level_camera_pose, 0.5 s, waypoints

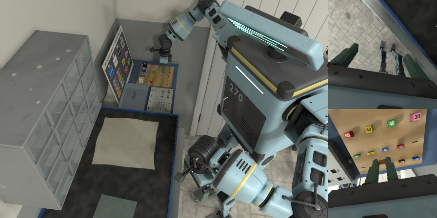R 49 1040 1317, 1 100 0, 11 0 99, 18. L 149 847 434, 0 100 0, -41 0 91, 110. Base. Camera 1098, 3 73 68, 100 -5 0
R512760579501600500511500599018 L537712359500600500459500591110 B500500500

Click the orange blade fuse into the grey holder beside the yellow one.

R514760531501600500511500599000
